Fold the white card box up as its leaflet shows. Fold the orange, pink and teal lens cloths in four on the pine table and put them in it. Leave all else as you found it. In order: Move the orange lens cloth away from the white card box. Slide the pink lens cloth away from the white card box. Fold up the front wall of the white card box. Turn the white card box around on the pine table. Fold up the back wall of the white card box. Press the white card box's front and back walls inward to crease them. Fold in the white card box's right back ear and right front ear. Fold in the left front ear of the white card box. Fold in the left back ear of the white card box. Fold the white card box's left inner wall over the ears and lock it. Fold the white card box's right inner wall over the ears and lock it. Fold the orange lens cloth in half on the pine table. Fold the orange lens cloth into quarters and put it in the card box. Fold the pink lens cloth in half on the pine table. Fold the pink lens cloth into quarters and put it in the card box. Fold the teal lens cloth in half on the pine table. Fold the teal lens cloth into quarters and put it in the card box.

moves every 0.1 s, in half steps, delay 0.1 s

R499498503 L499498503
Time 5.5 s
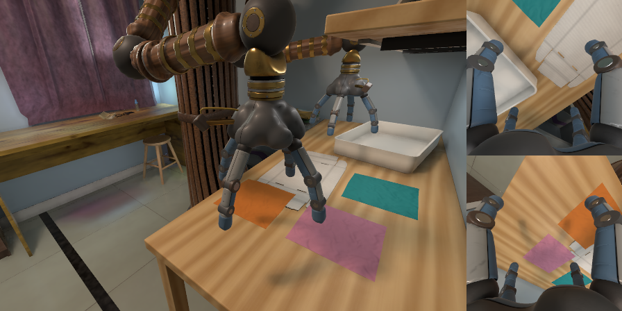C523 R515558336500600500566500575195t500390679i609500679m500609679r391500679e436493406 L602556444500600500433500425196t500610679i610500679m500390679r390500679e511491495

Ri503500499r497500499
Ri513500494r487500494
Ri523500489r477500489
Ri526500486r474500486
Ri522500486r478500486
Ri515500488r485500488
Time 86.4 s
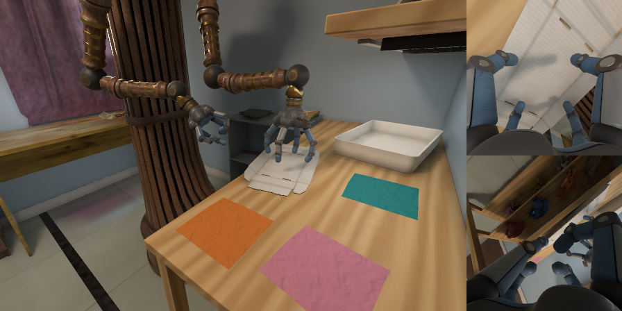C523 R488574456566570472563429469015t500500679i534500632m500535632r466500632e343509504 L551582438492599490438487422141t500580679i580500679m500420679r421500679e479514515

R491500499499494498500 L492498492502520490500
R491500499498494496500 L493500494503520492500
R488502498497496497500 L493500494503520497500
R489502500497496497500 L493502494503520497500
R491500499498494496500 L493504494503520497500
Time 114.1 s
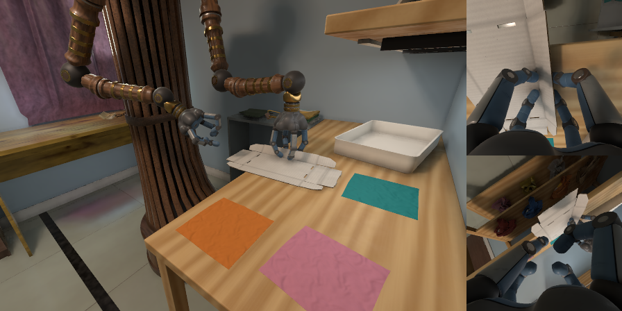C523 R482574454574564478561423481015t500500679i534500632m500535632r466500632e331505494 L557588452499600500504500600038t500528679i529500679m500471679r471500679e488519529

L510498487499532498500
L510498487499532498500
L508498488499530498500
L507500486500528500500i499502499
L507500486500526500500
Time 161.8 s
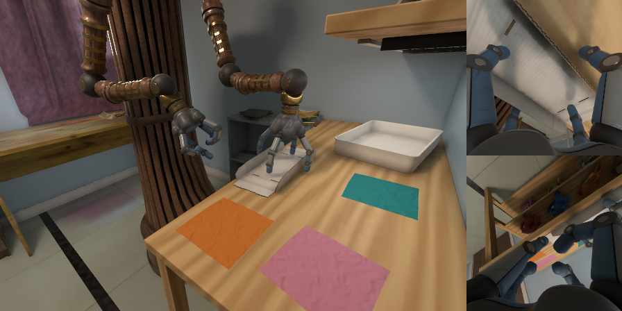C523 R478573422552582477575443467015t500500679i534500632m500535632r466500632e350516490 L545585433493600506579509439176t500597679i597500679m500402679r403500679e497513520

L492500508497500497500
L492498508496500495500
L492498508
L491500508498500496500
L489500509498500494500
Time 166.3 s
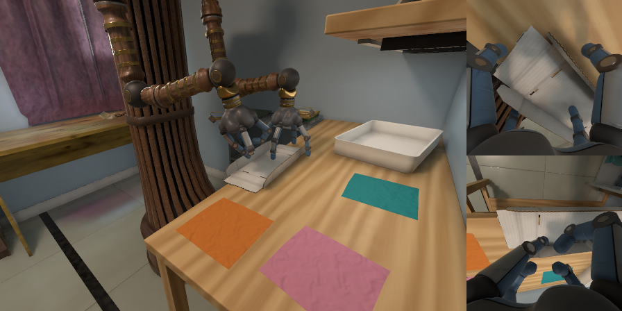C523 R515574422525597505594474520015t500500679i534500632m500535632r466500632e408524469 L556586466500600500579500439186t500603679i602500679m500398679r398500679e488523546

R537530506 L513500525
R528536505 L514500522
R517538504 L513498520
R505534502 L511498519
R498532501 L508498518
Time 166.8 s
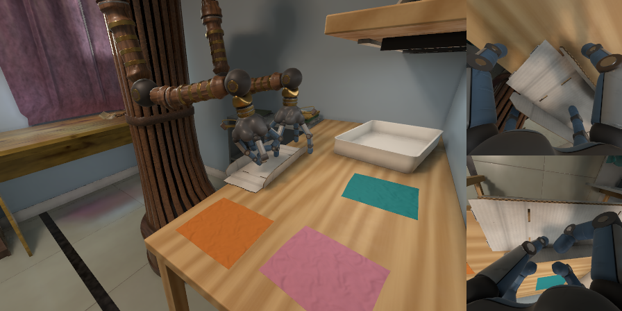C523 R523584423525597506594474520015t500500679i534500632m500535632r466500632e413524468 L560586472500600500579500439186t500603679i602500679m500398679r398500679e488523548

R496528502 L507500517
R496516502
hold
L498498501
hold
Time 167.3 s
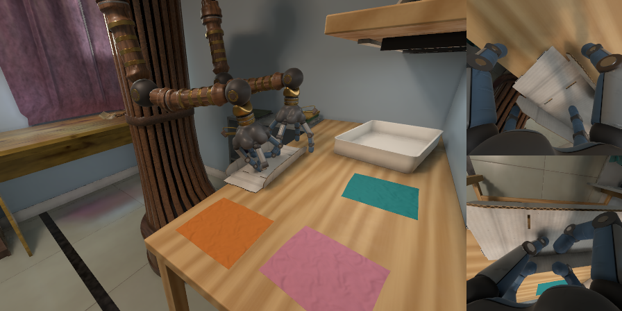C523 R523589423525597505594474520015t500500679i534500632m500535632r466500632e412524468 L561586474500600500579500439186t500603679i602500679m500398679r398500679e488523549

hold
hold
L497498499
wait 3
R500502500t500499501
R500504500
R498504501t500498501
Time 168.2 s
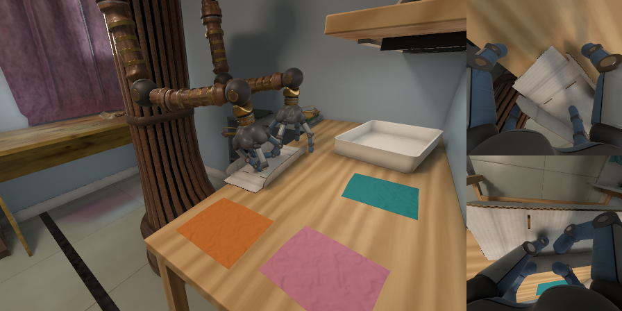C523 R523589423526597505594474520014t500502678i534500632m500535632r466500632e413524468 L561586474500600500579500439186t500603679i602500679m500398679r398500679e488523548

R498506501
Rt500497501
Rt500495502
hold
R499506503t500494503
hold
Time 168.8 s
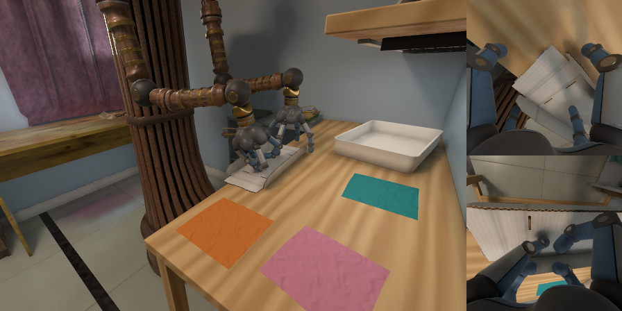C523 R523589423526596505594474520013t500503677i534500632m500535632r466500632e412524468 L561586474500600500579500439186t500603679i602500679m500398679r398500679e488523548

Rt500495503
hold
Rt500494503
Rt500493504
hold
Rt500494504
Rt500492504 Lt500494500i495500500m500505500r505500500
Rt500491505 Lt500489500i490500500m500511500r511500500
Lt500489500i489500500m500512500r512500500
Rt500491505 Lt500492500i489500500m500511500r511500500
R498506501t500490505 Lt500495500i489500500m500512500r512500500
Lt500496500i489500500m500512500r512500500
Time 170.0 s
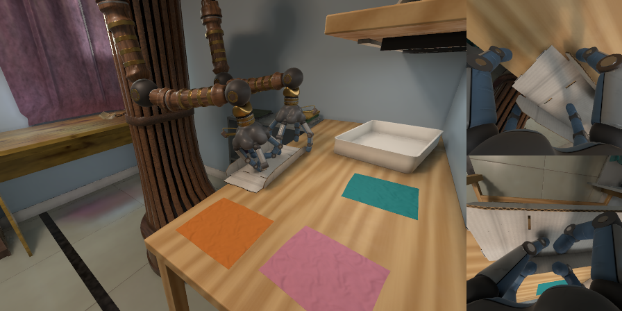C523 R523589423526596505594474520013t500502678i534500632m500535632r466500632e412524468 L561586474500600500579500439159t500590680i589500679m500412679r411500679e488523548

Rt500489505 Lt500495500i489500500m500512500r512500500
Rt500489506 Lt500493499i489500500m500512500r512500500
Lt500491499i489500500m500499500r512500500
Lt500491500i489500500r512500500
Rt500488506 Lt500501500i488500500r512500500
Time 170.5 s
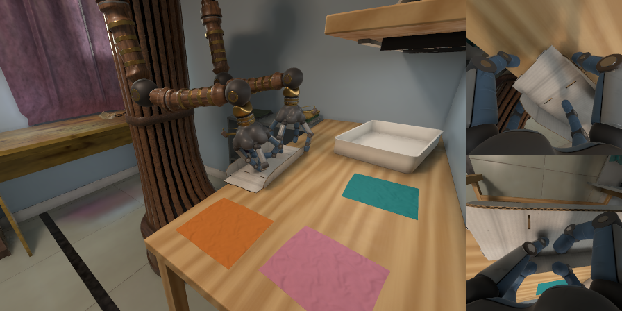C523 R523589423526596505594473520013t500502678i534500632m500535632r466500632e413524468 L561586474500600500579500439138t500580679i572500679m500423679r430500679e488523548

Rt500490504 Lt500505500i488500500r512500500
R496506502t500491504 Li488500500r512500500
L497498499i488500500r512500500
Rt500488506 Li487500500r512500500
Li487500500r512500500
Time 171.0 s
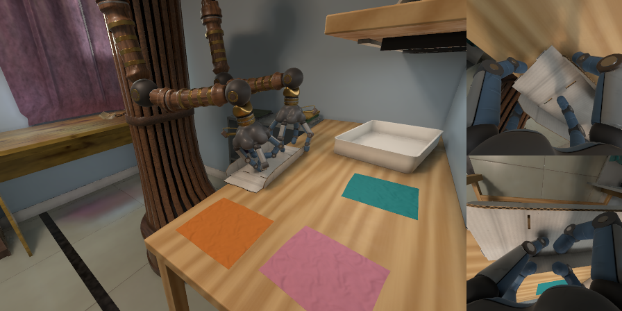C523 R523589423526596505594474520014t500501678i534500632m500535632r466500632e413524468 L561586474500600500579500439145t500584679i555500679m500419679r448500679e488523548

Rt500488506 Li487500500r513500500
Lt500491500i493500498m500508500r506500498
Lt500477499i480500491m500527498r519500491
Rt500488505 Lt500466496i468500483m500544493r531500483
Rt500487506 Lt500469495i468500482m500543490r532500482
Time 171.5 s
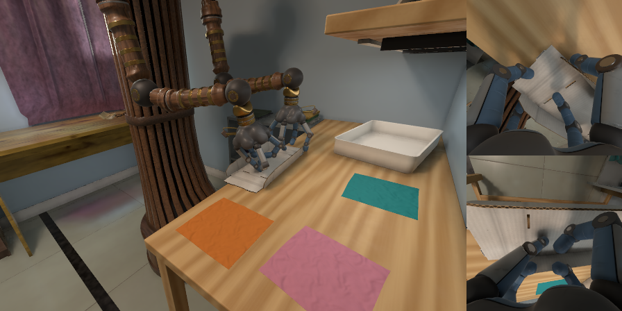C523 R523589423526596505594473520015t500500679i534500632m500535632r466500632e413524468 L561586474500600500579500439116t500569679i533500674m500434678r468500674e488523548

Rt500488505 Lt500470492i474500487m500538487r526500487
Lt500475492i478500493m500524492r522500493
L497498499t500481494i483500498m500513497r517500498
Lt500488497i480500493m500511497r520500493
Rt500490505 Li477500488m500508498r523500488
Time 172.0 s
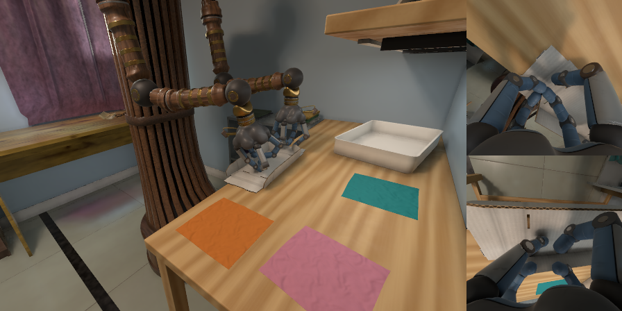C523 R523589423526596505594473520016t500499678i534500632m500535632r466500632e413524468 L561586474500600500579500439030t500528669i507500669m500479667r494500668e488523548

L497500499t500499502i480500490m500502501r520500490
Lt500505505i494500497m500493506r506500497
L497498499t500509506i514500500m500487508r485500500
Rt500491505 L497498499t500509506i493500499m499486508r507500499
R496508500 Lt500507504i494500502m499487506r506500502
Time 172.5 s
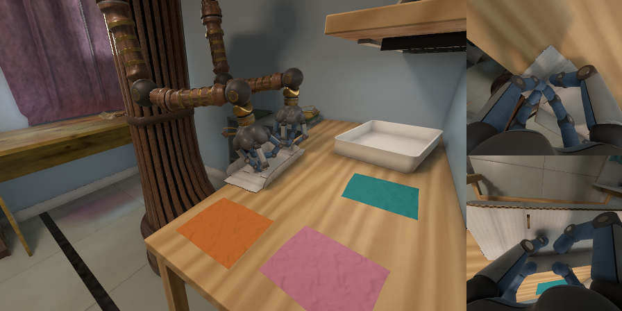C523 R523589423526596505594473520016t500499678i534500632m500535632r466500632e413524468 L561586474500600500579500439036t500531674i511500671m501475672r489500671e488523548

L497500499t500506503i493500503m499490504r507500503
L497500499i498500501r503500501
Rt500489506 L497498499i498500500m499496501r503500500
L497498499i498500500m499497501r502500500
Lt500501500i499500500m500497501r501500500
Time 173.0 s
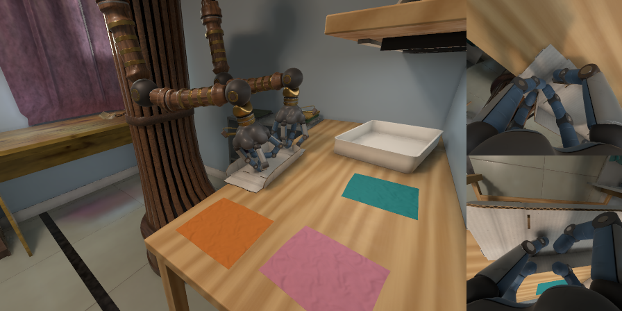C523 R523589423526596505594473520014t500501678i534500632m500535632r466500632e413524468 L561586473500600500579500439056t500538678i509500678m500463677r492500677e488523548

Rt500487506 L497498499t500501501i499500500r501500500
L497498497
Lm499499501r501500500
R496508500 L496500495
L492500492
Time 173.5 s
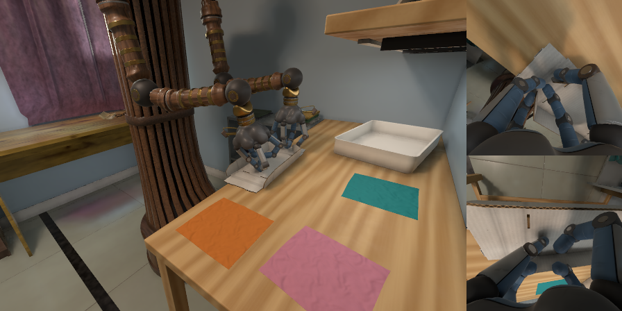C523 R523589423526596505594473520015t500501679i534500632m500535632r466500632e413524468 L560586473500600500579500439060t500540679i510500678m501460678r492500678e488523548

L492498491
Rt500487506 L492498491
R494508501 L490498491
L489498490
L488498488i508500501r492500501
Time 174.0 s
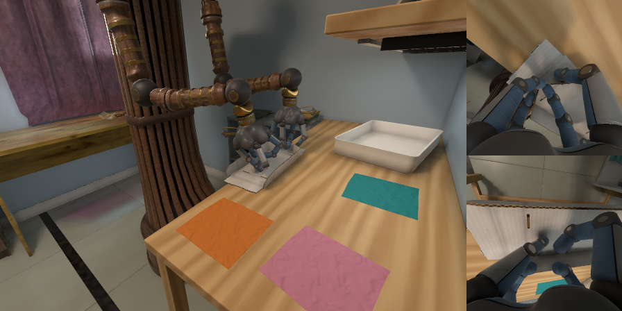C523 R523588423526596505594473520015t500500679i534500632m500535632r466500632e413524468 L558586471500600500579500439060t500539679i510500678m501460679r492500678e488523547

L489500485i527500500r471500500
L487500486
Rt500486506 L488498488r479500500
L488498488
Rt500486505 L487500486
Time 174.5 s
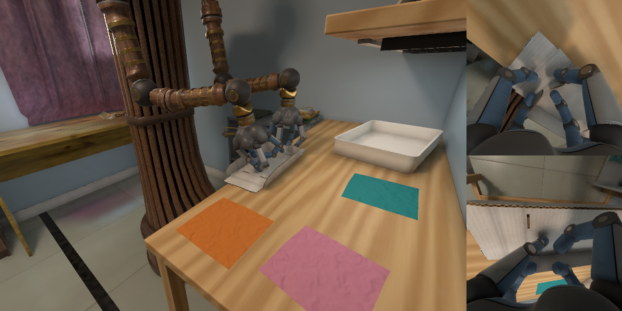C523 R523589423526596505594473520015t500500679i534500632m500535632r466500632e413524468 L556586467500600500579500439060t500539679i535500678m501460679r465500678e488523546

Rt500488505 L487500486t500497499i497500499m499504499r503500499
L487498486t500494498i492500497m499508497r508500497
Rt500489505 L487498486t500492497i489500496m499511496r511500496
L487498486t500495498i493500497m499507497r507500497
L488500488t500499500i499500500m499501500r501500500
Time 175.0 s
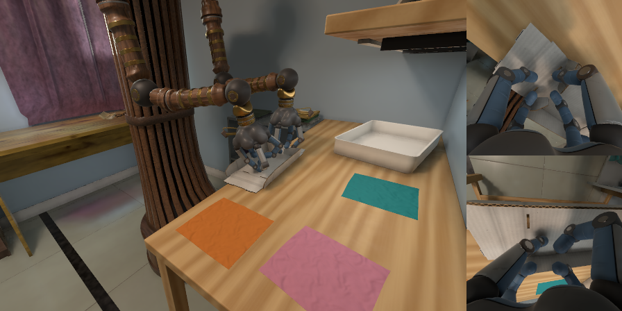C523 R523589423526596505594473520017t500499678i534500632m500535632r466500632e412524468 L553586463500600500579500439044t500533676i528500675m501469675r472500676e488523545

R496506502t500491505 L488500488t500503501i504500501m499496501r496500501
L488500488t500505502i506500502m499494502r494500502
Rt500492505 L491498489i506500502m499494502r494500502
R496508502t500494504 L491498489t500503501m499495502
Rt500491505 L492500491
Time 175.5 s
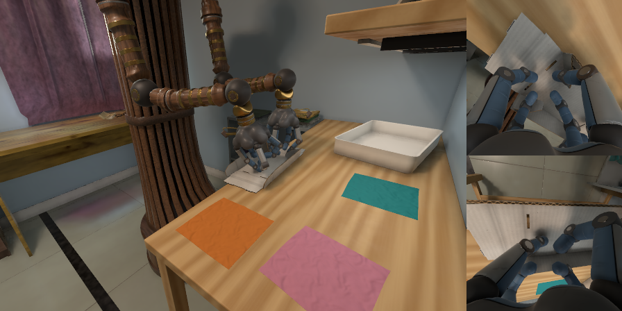C523 R523589423526596505594473520016t500499679i534500632m500535632r466500632e413524468 L550586460500600500579500439052t500536678i533500677m501465677r467500677e488522543

R496508502t500491505 L492500491i499500500m499500500r501500500
L492498492t500499499i497500499m499502499r503500499
L492498492t500498499i496500499m499504499r504500499
Lr503500499
R496508502t500489505 L497500499
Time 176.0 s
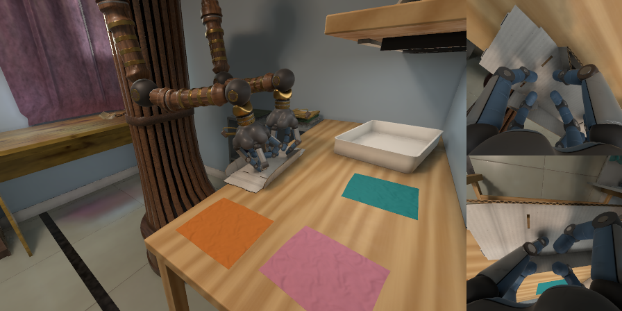C523 R523589423526596505594473520015t500500679i534500632m500535632r466500632e413524468 L548586457500600500579500439050t500536677i531500677m500466677r469500677e488522543

Rt500488505 Lm500499500
Lt500501500i502500500r498500500
Rt500489505 Lt500502501i503500501m500496501r497500501
Rt500490505 L497500497t500503501i504500501m500496501r496500501
L495500493498500501500t500501501i501500501m500498501r499500501
